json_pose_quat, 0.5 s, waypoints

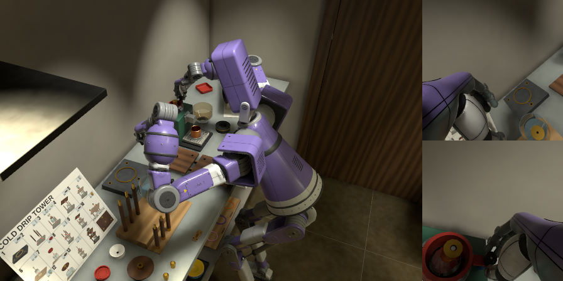R 580 -332 214, 0 0 -100, 90 -43 0, 18, tips 11 31 124, 26 63 126, 6 64 125, -10 44 55. L 418 250 384, 0 0 -100, -99 15 0, 43, tips 15 -18 124, 24 -75 126, 6 -76 125, -10 -40 66. Base. Camera -230 1179 1313, 30 -71 -64, -92 -39 1
{"right": {"position": [0.580, -0.332, 0.214], "rotation": [0.000, 0.845, 0.535, 0.002], "gripper": 0.018, "thumb": [0.011, 0.031, 0.124], "index": [0.026, 0.063, 0.126], "middle": [0.006, 0.064, 0.125], "ring": [-0.010, 0.044, 0.055]}, "left": {"position": [0.418, 0.250, 0.384], "rotation": [0.000, -0.652, 0.758, -0.002], "gripper": 0.043, "thumb": [0.015, -0.018, 0.124], "index": [0.024, -0.075, 0.126], "middle": [0.006, -0.076, 0.125], "ring": [-0.010, -0.040, 0.066]}, "base": [0.000, 0.000, 0.000]}

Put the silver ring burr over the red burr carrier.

{"right": {"position": [0.580, -0.332, 0.216], "gripper": 0.027, "thumb": [0.015, 0.026, 0.124], "index": [0.024, 0.068, 0.126], "middle": [0.006, 0.067, 0.125], "ring": [-0.010, 0.041, 0.064]}, "left": {"gripper": 0.042, "thumb": [0.015, -0.019, 0.124]}}
